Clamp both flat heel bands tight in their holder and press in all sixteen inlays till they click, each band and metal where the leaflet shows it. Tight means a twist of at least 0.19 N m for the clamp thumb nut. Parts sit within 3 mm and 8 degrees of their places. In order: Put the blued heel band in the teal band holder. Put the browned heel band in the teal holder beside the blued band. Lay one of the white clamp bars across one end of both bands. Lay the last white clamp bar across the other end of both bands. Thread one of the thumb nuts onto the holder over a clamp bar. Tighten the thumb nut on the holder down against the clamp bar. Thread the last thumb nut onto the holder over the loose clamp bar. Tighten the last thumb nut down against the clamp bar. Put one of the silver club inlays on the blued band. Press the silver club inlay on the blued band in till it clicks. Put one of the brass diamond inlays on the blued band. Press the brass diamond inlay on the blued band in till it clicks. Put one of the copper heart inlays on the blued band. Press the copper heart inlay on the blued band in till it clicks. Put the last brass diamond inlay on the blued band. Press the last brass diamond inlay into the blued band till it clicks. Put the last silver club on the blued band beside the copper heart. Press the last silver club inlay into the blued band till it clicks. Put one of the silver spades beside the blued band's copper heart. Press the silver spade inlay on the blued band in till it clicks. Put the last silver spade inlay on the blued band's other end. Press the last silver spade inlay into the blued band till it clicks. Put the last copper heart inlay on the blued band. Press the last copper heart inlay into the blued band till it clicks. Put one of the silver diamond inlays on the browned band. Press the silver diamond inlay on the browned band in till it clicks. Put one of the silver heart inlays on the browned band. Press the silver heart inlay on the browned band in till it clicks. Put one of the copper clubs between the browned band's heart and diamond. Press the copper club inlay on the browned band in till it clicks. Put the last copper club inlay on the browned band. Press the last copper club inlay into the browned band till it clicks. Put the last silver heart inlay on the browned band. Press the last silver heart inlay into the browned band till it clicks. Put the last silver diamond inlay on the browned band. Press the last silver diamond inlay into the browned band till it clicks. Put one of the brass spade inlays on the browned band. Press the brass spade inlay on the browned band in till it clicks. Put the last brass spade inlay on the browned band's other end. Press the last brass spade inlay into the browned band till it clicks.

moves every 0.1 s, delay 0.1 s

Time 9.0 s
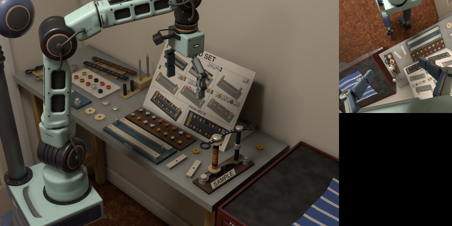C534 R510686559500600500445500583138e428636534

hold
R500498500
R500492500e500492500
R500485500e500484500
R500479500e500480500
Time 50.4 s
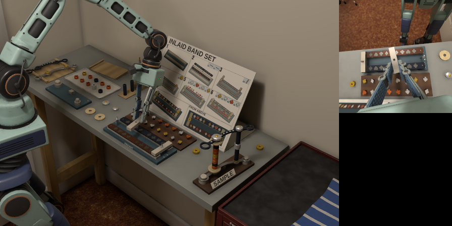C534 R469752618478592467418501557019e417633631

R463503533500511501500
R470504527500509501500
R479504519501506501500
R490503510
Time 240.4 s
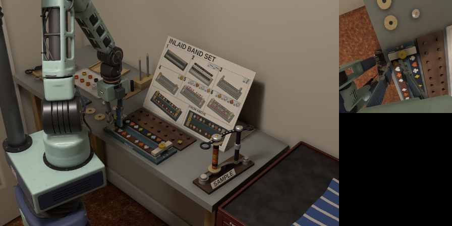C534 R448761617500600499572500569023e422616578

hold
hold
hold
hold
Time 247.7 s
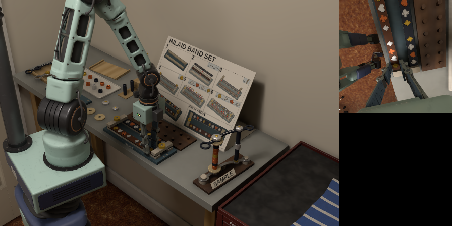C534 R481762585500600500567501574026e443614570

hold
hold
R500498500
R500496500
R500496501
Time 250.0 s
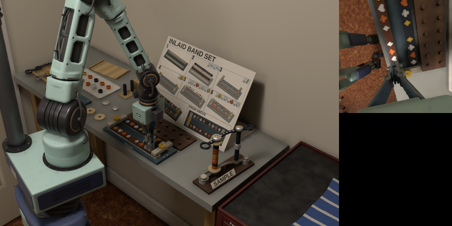C534 R481762585500600500567500574000e443615570

hold
R500500500500500500524
R500490502500498500500
R503474506500492500500
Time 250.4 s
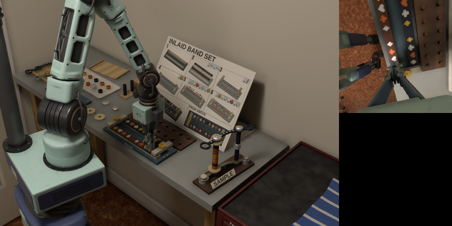C534 R481762586500600500567500574004e443615570

R506463513500482500540
R511463522500469500540
R515467530499457500540
R517469534499452500528
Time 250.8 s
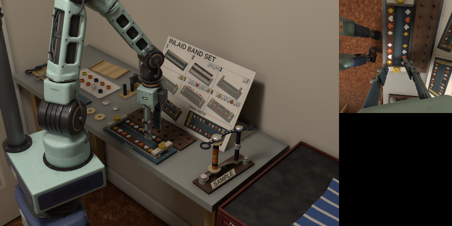C534 R485747593500600500537500593060e437610561

R516470534500453500500
R513477526500463500500
R509485517500475500500
R504492509500487500500
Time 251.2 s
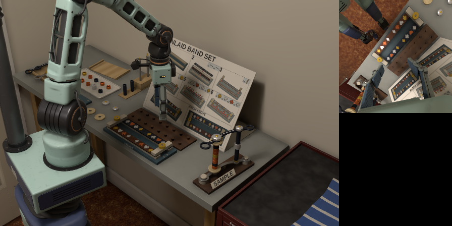C534 R491736606500600499476500597081e438610561

hold
hold
hold
hold
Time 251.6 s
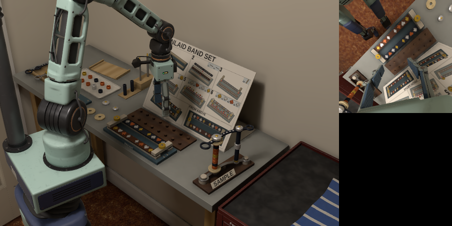C534 R491734607500600500469500595081e438611562

hold
hold
hold
hold
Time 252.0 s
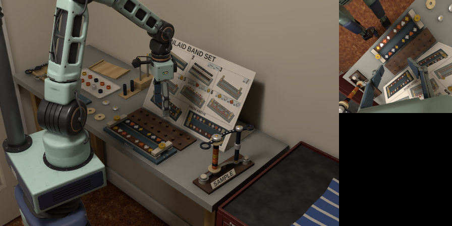C534 R491734607500600500469500595081e438611561

hold
hold
hold
hold
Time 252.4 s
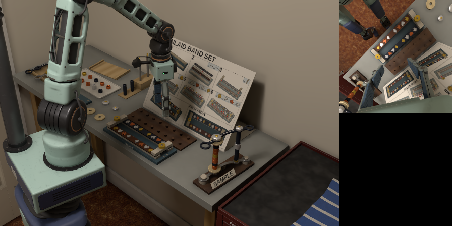C534 R491734607500600500469500595081e438611561

done
